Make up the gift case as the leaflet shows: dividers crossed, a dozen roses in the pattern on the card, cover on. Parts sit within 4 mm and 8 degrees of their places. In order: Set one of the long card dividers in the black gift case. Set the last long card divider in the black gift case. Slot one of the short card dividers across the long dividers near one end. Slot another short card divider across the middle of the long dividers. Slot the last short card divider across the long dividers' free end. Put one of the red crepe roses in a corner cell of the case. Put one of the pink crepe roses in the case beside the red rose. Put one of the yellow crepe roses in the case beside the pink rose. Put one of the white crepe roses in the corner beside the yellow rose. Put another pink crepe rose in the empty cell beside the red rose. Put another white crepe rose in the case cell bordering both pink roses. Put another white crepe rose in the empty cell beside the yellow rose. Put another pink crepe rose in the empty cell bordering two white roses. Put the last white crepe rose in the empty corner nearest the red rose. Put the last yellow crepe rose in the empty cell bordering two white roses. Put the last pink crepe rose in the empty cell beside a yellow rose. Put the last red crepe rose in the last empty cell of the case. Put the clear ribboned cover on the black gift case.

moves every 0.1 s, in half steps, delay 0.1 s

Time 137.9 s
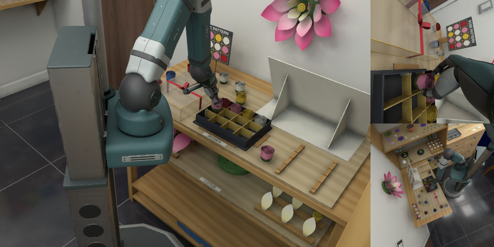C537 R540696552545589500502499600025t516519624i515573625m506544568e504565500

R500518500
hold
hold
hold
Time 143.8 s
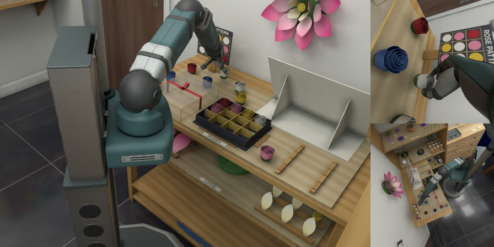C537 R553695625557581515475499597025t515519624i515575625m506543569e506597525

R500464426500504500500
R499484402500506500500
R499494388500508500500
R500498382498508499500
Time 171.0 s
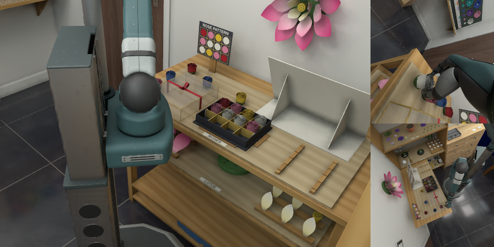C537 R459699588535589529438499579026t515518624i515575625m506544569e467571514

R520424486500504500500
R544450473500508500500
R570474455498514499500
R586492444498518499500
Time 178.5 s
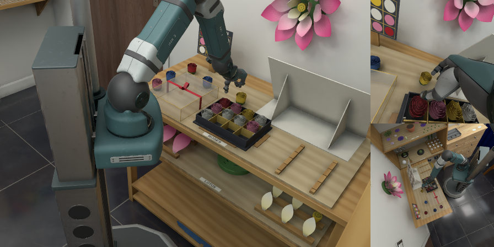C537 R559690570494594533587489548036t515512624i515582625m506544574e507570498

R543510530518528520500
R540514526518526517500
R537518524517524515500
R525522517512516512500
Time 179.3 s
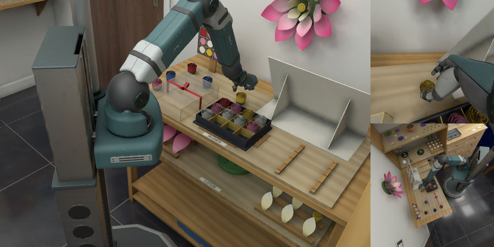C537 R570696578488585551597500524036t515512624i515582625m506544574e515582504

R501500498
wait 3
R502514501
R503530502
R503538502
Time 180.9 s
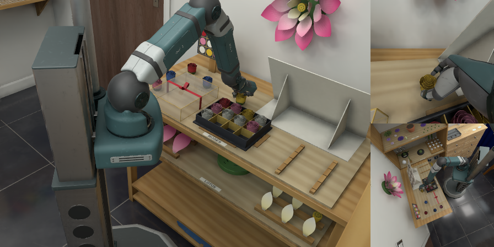C537 R570704579488585551597499524030t515516624i515578625m506544574e517587506

hold
Ri501498500m500500499
Ri501498500m500500497
Rt501504500i501496500
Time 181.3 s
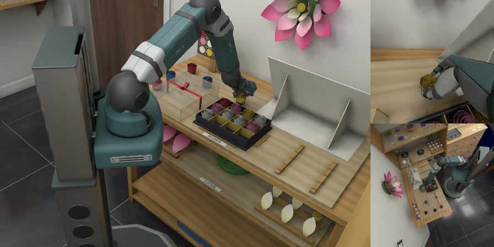C537 R570704579488585551597499524028t515517624i515576625m506544574e517587506

R500490500m500500497
R500474500m500500497
R500450500t500505499i500496499
R500424500
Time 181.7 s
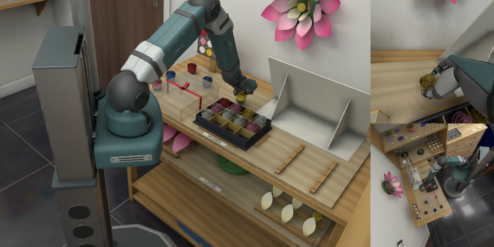C537 R570700579488585551597499524027t515518625i515575625m506544570e516586506

R494420487m500500499
R481438466500502500500
R465464438
R452482416500504500500
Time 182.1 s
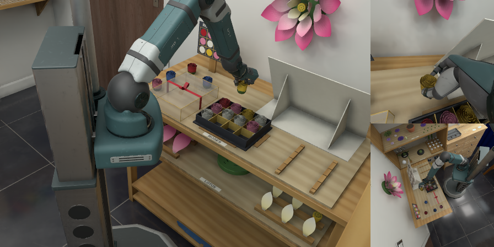C537 R568686574489585551597499523025t515519624i515575625m506544568e511575499

R443492404500504500500
R441498400500506500500
R441500400499506502500
R441500400499506502500
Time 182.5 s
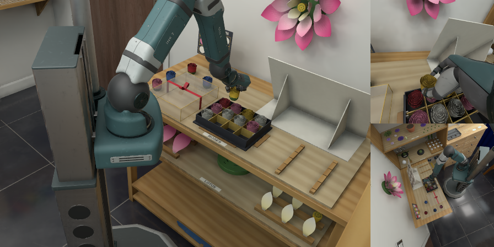C537 R557685554491585552598499519025t515520624i515574625m506544568e506565491

R441500403500506500500
R445504405500508500500
R455516422499506502500
R471536450499504502500
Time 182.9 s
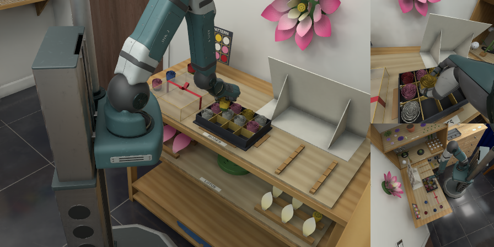C537 R545685534494585552599499514024t515520624i515574625m506544568e502558483

R487558478
R497572494
R501566498
R501548498
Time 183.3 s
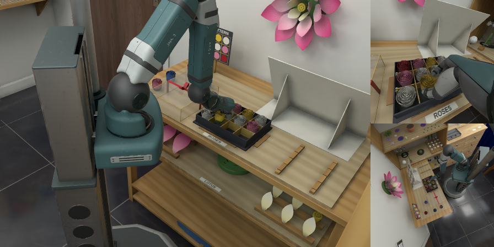C537 R542695530494585552599499513024t515520624i515574625m506544568e509565488

R500528500
R498512499500500500500
hold
hold
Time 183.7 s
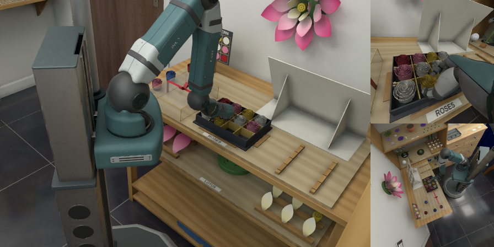C537 R542702530494585552599499513024t515520624i515574625m506544568e514571493

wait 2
Rt500501500i500498500
Rt500499500i500501500
Rt500498500i500502500
Rt500496500i500504500
hold
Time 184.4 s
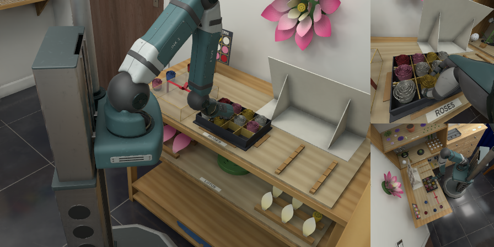C537 R542702529494585552599499513026t515519624i515575625m506544568e514571493

Rt500497500m500500501
Rt500498500i500501500m500500503
Ri500501500m500500504
R500488500t500499500i500501500m500500504
R500466500m500500503
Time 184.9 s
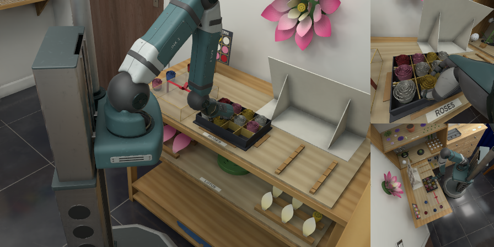C537 R542702529494585552599499513031t515515624i515578625m506544570e514571493

R497450501
R493448508500496500500
R478458526498490499500
R454472550498480499500
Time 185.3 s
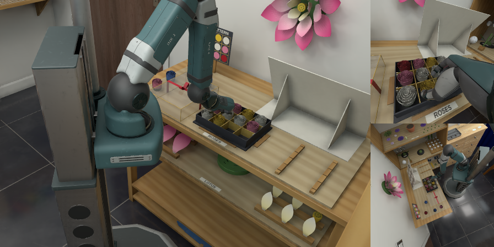C537 R542695530494585552599499513032t515515624i515579625m506544574e508564488

R436484569498474499500i500501500
R427490580498470499500
R425494584497470501500
R422494584497470501500
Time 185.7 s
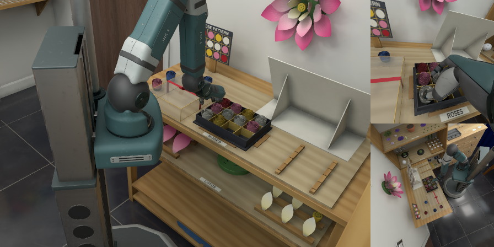C537 R530689542486586548595499530032t515515624i515579625m506544574e499560490

R421494583498470499500
R420494585498472499500
R420494585500472500500
R420494585498474499500
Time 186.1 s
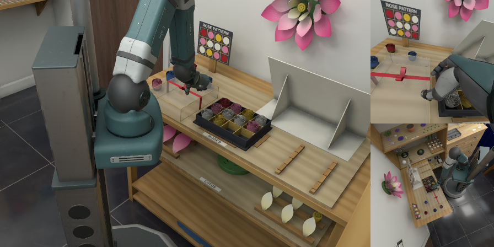C537 R516688557478587543588499548032t515515624i515579625m506544574e491561496

R420494585498474499500
R420494585498474499500
R421494583498476499500
R421494583500478500500
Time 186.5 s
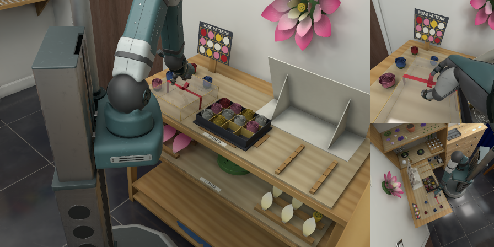C537 R498687576470588536576499565032t515515624i515579625m506544574e483562502

R421496583500478500500
R422500582498480499500
R432514569498484499500
R451532548501488498500
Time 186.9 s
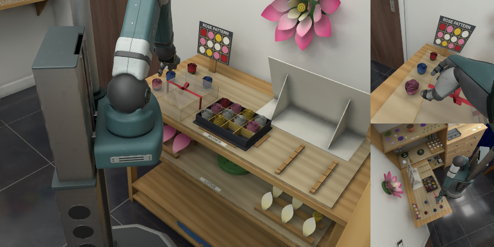C537 R482687593466589530565500576032t515515624i515579625m506544574e477567508

R473542526
R489542510502498501500
R496530502
hold
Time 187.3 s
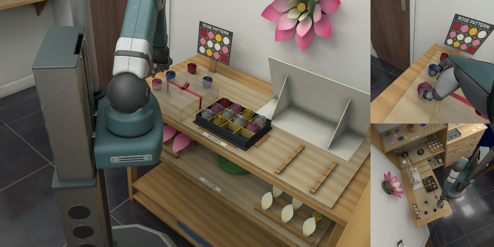C537 R476694600464589528560499580032t515515624i515579625m506544574e474574515

hold
R501500498
hold
hold
hold
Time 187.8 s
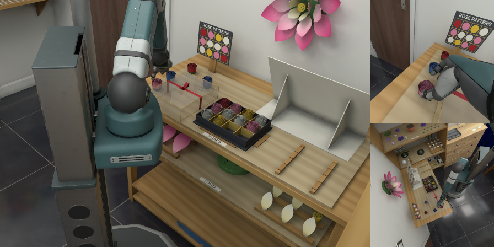C537 R475696600464589528560499580032t515515624i515579625m506544574e475575516

R500514500t500497500i500502500
R497530501
R496538502
R499536502
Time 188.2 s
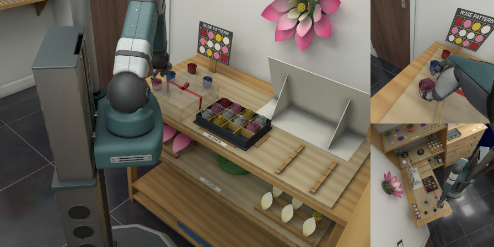C537 R475700600464589528560499580035t515513624i515581625m506544574e475577518

R501522498
R501508498
hold
hold
Rt500506500i500495500
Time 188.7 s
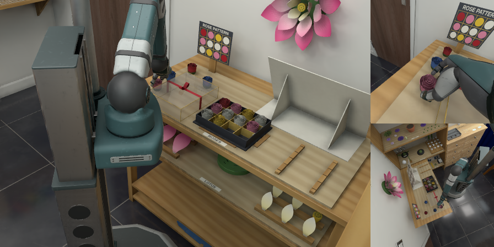C537 R475704601464589528560499580036t515512624i515581625m506544574e475581521

hold
Ri500495500
Rt500504500i500496500
Rt500499500i500501500
Rt501503500i501497500m500500499
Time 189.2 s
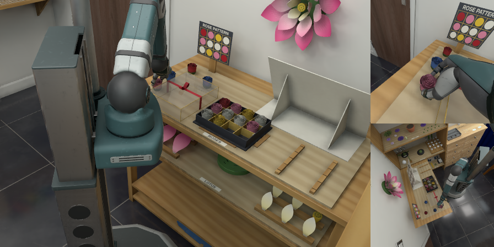C537 R475704601464589528560499580028t515517624i515576625m506544574e475581521

Rm500500497
hold
R500492500t500504500i500497500m500500497
R500474500m500500497
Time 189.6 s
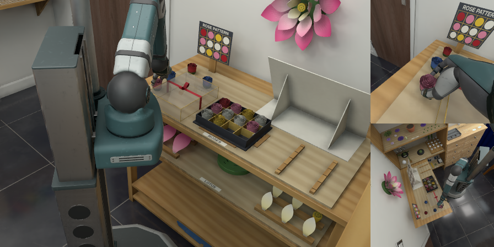C537 R475704601464589528560499580027t515518624i516576625m506544571e475581521

R500446500i500496500
R501416498
R503400495
R509402489
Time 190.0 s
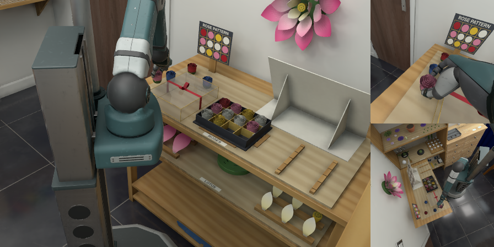C537 R475691601464589528560499580026t515518624i515575625m506544569e474574515

R526426471498506499500t500504499i500496499
R550458446498512499500
R570484428500516500500
R578500418500518500500
